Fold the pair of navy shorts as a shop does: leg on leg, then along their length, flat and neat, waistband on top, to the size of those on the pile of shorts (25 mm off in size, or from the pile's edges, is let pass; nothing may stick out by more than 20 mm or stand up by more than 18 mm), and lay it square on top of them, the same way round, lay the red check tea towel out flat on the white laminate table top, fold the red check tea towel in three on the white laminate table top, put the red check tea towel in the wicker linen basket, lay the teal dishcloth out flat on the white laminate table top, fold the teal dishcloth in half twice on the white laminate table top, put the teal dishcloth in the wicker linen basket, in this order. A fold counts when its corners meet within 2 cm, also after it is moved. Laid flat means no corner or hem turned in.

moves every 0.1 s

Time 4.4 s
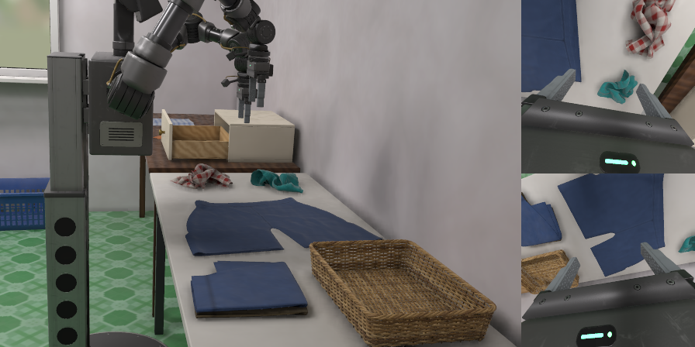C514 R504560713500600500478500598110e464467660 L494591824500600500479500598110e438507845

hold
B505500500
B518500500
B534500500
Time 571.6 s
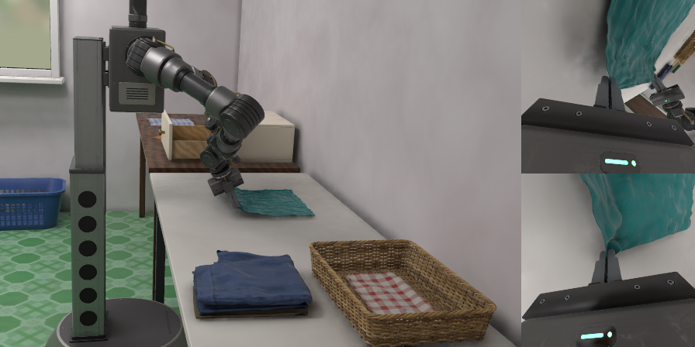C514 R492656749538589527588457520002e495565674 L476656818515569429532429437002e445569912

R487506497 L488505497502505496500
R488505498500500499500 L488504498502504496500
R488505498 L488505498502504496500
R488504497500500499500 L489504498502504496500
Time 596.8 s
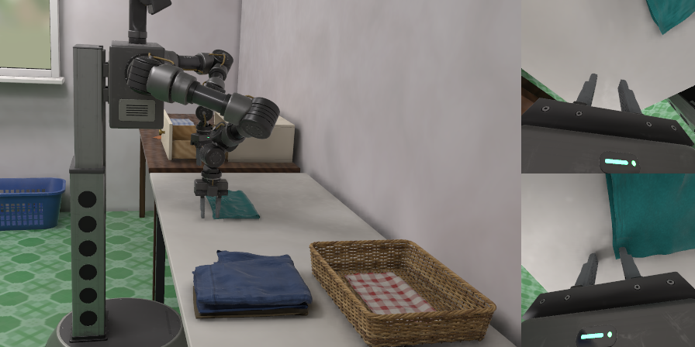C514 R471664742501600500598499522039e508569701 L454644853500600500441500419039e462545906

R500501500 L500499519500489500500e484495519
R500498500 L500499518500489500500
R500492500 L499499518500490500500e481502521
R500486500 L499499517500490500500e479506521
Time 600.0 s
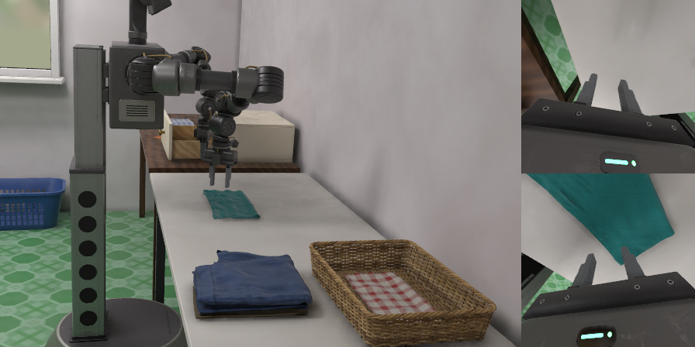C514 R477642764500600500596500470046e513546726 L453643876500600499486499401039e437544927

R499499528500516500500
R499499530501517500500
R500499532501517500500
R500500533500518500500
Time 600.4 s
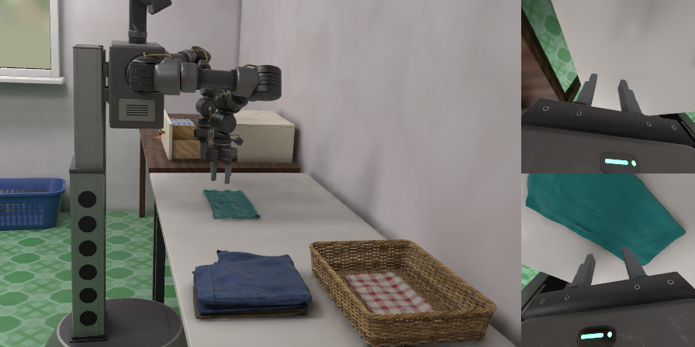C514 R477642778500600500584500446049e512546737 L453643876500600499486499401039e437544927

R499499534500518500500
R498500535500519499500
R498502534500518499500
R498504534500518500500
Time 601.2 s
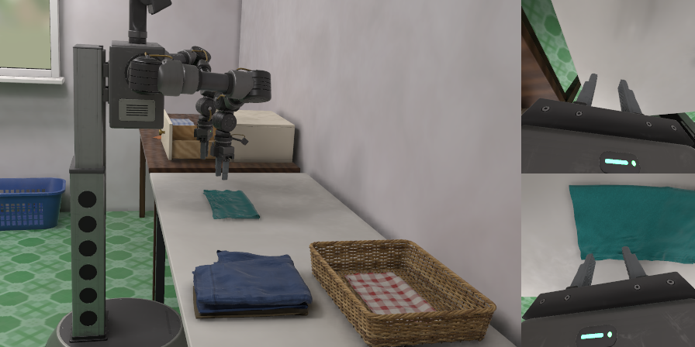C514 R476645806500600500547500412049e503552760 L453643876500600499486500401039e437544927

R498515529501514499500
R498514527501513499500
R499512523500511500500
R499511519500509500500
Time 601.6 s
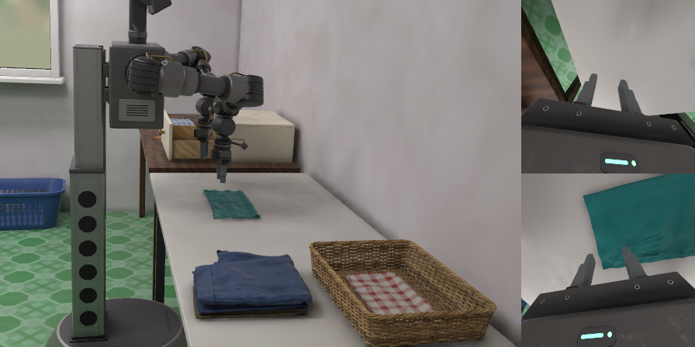C514 R475652819500600499527500404049e498557769 L453643876500600499486499401039e437544927

R499507511501506500500
hold
hold
hold
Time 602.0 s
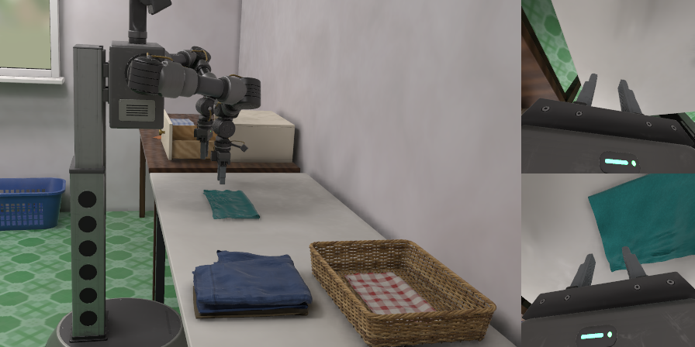C514 R475654822500600500521500402049e496559771 L453643876500600499486499401039e437544927

hold
hold
R501503500
R501507499
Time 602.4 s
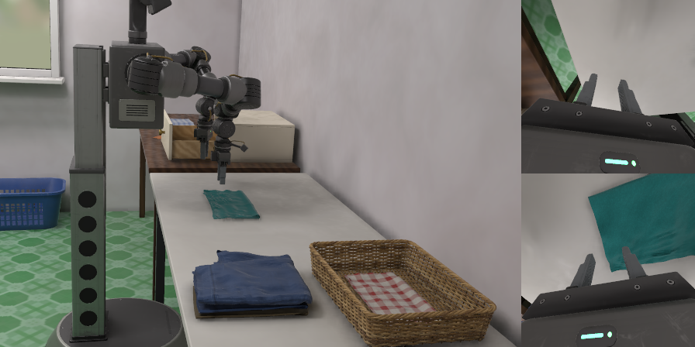C514 R475654822500600500522500402049e496559771 L453643876500600499486499401039e437544927

R501512499
R502516499
R501518499499500499500
R500517500497500499500
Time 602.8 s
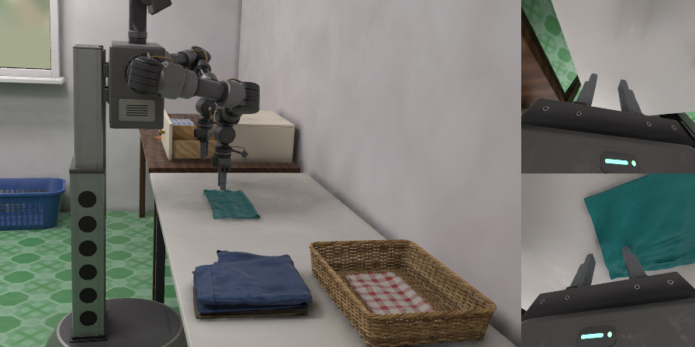C514 R476661821500600500522500402049e495564771 L453643876500600499486499401039e437544927

R499513500
R500509500498500500494
R501505499
R500502498
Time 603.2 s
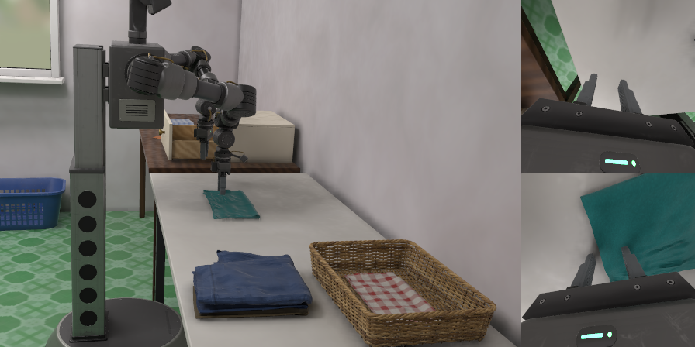C514 R476665821500600496522496402044e493566774 L453643876500600499486499401039e437544927

R501501496500500499495
R501501496
R501501497499500500496 L500500500
R501501496
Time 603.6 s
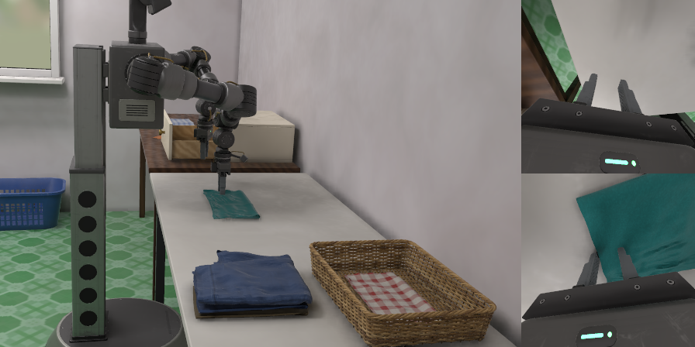C514 R476665820501600496522496402035e493566773 L453643876500600499486499401039e437544927

R501501496499500500495
R501502496
R500501497499500500495
R501501496
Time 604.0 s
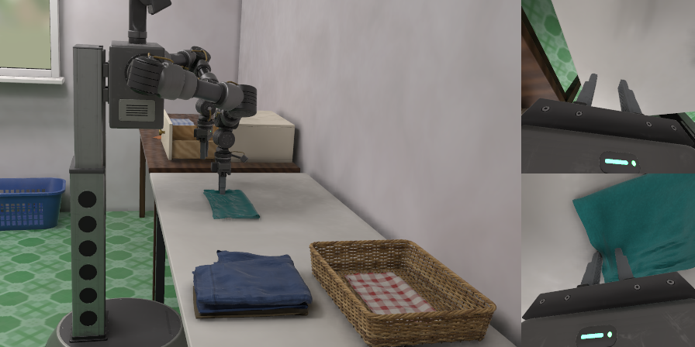C514 R476665819501600495522495403025e493566773 L453643876500600499486499401039e437544927

R501501496499500500495
R501501496
R501501497500500500495
R501501497
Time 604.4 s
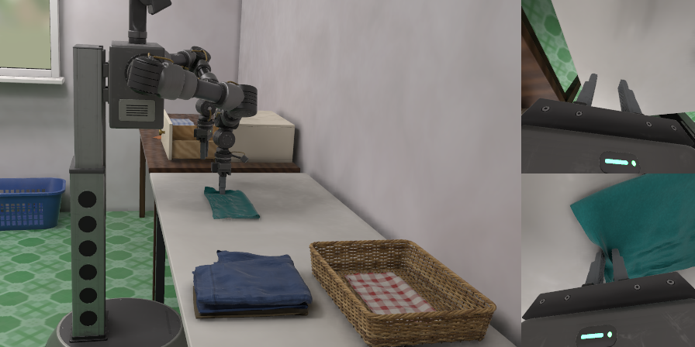C514 R476665818501600494522494403015e494566772 L453643876500600499486499401039e437544927

R501501497500500500495
R501501496
R501501496500500500497
hold
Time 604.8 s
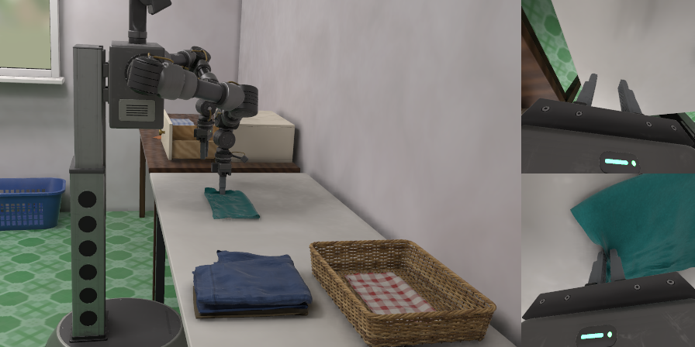C514 R477665817501600494522494403009e494566771 L453643876500600499486499401039e437544927

R500501498
R500501498500500500497
hold
hold
hold
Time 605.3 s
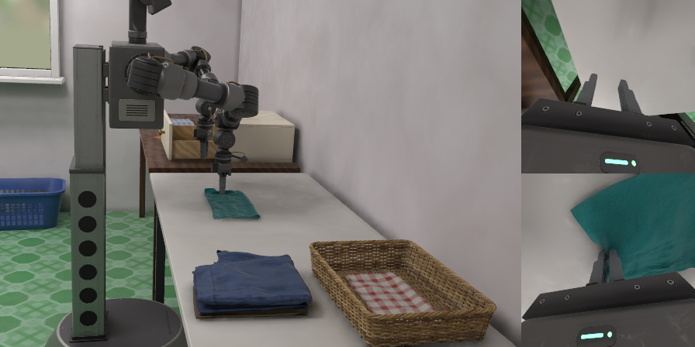C514 R477665817501600494522494403007e495566771 L453643876500600499486499401039e437544927

R501497498501500500500
R501493497502500500500
R501489497503500501497
R501486496503500501500
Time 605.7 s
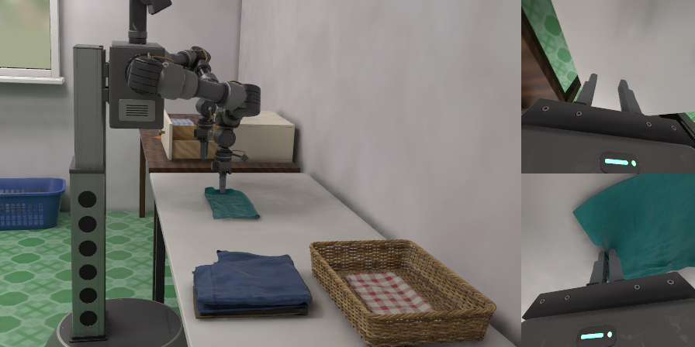C514 R477662816501600497522497403006e497564768 L453643876500600499486499401039e437544927

R501485495503500501500
R501485493
R503484491501500500504
R503483489
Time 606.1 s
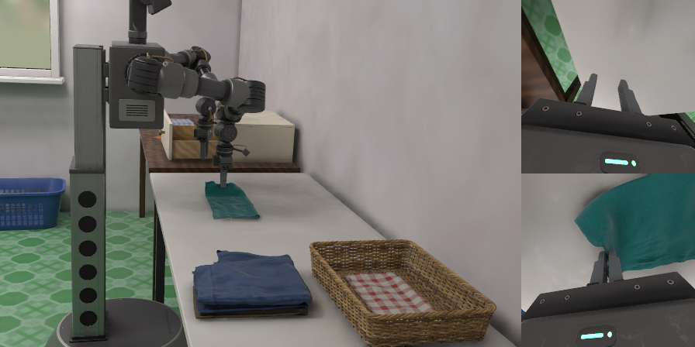C514 R478656813500600500522500402005e501560763 L453643876500600499486499401039e437544927

R503482487
R503483486
R503483485e508484488
R504483483e508478488
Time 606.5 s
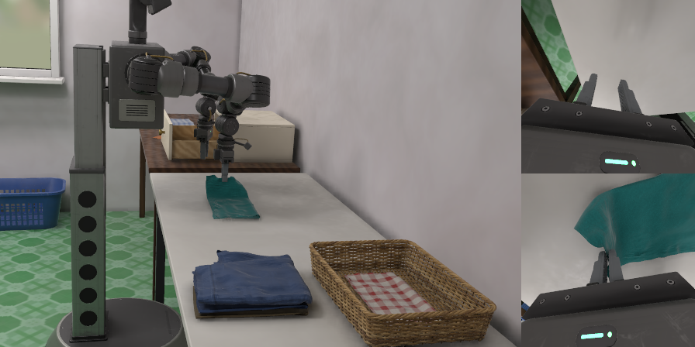C514 R479649808500600500522500402006e504554758 L453643876500600499486499401039e437544927

R504485483e507474489
R504486483501500501500e508478484
R504486483502500501500
R504487483503500501500
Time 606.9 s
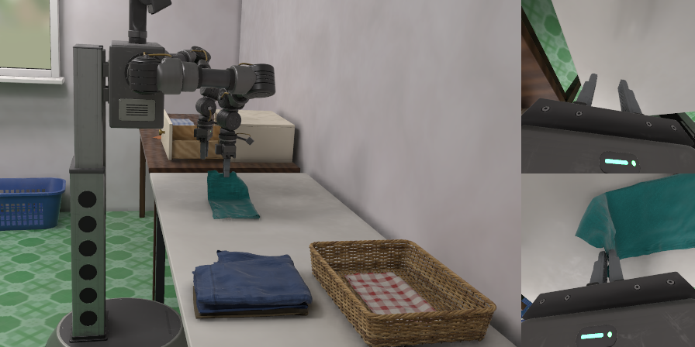C514 R481642800500600502522502402006e508545751 L453643877500600499486499401039e437544927

R504489483503500501500
R504490483503500501500
R503491484503500501500
R503491484503500501500
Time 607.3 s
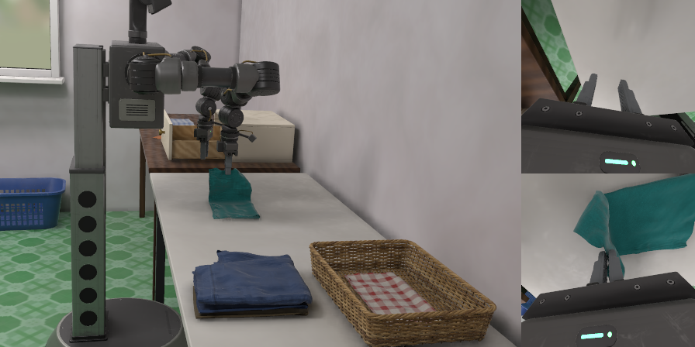C514 R482638793499600506522506403006e511543741 L453643876500600499486499401039e437544927

R503493485
R503494487502500500500
R503495489502500500500
R502496491
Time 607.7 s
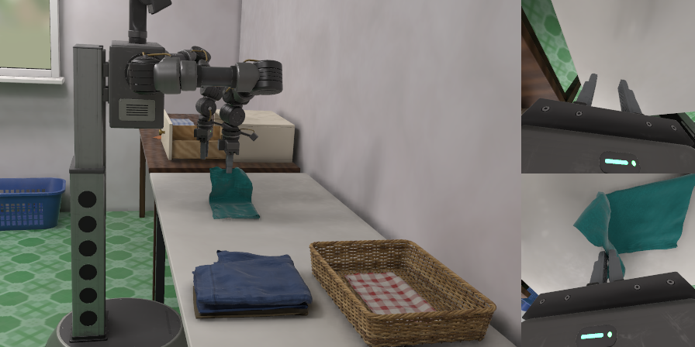C514 R483634787498600510522510403006e512541732 L453643876500600499486499401039e437544927

R501498495
hold
hold
hold
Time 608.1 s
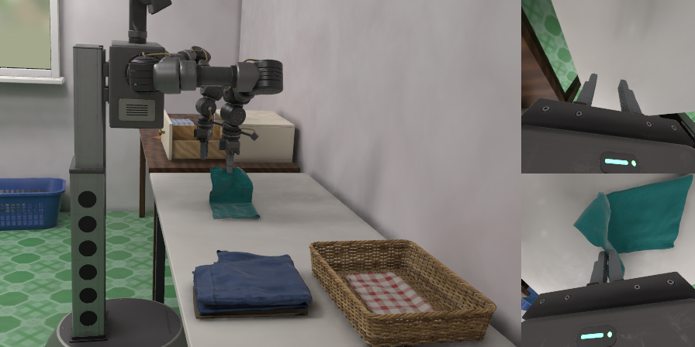C514 R484634786498600510522510403006e513541731 L453643876500600499486499401039e437544927

hold
R500500499
hold
hold
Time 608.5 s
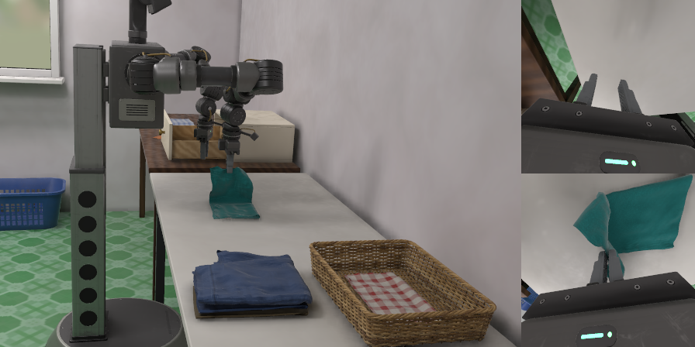C514 R484634785498600510522510403006e513541731 L453643876500600499486499401039e437544927

hold
R500501496502500501500
R501502492504500501500
R503503489505500501500
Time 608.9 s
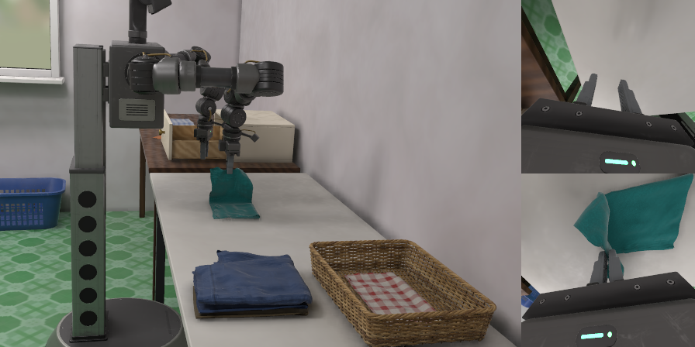C514 R484635783497599513522513403006e513542727 L453643877500600499486499401039e437544927

R504503487505500501500
R503504486506500502500
R503505485506500502500
R503506484507500502500
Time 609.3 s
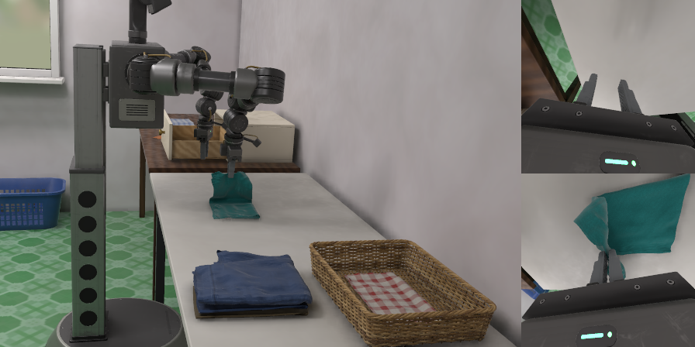C514 R485636777495598521522522405005e513546713 L453643876500600499486499401039e437544927

R504507483508500502500
R504508482508500502500
R504509482508500502500
R504510483508500501500
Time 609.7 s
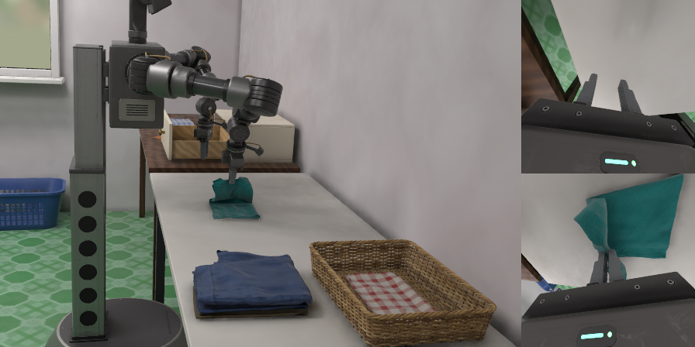C514 R487640770492594533521534408005e510552694 L453643876500600499486499401039e437544927

R504512484509500502500
R503513484509500502500
R503514484509500502500e482513463
R504514485509500502500e481513466
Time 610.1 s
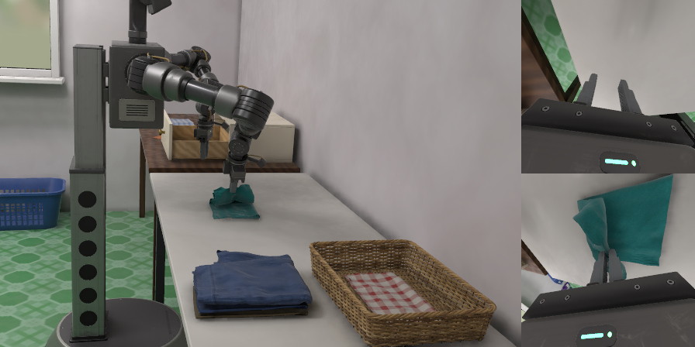C514 R489646763490589544520546413005e503559677 L453643876500600499486499401039e437544927

R504515486509500502500
R503515487508501502500
R503514487508501502500
R503513488507500502500
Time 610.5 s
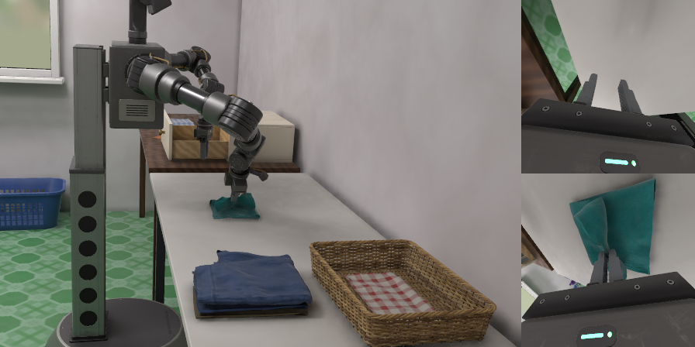C514 R490651758488584554518555418005e494565665 L453643876500600499486499401039e437544927

R502512489506500501500
R502511491505500501500
R502510491505500501500
R501508493505500501500
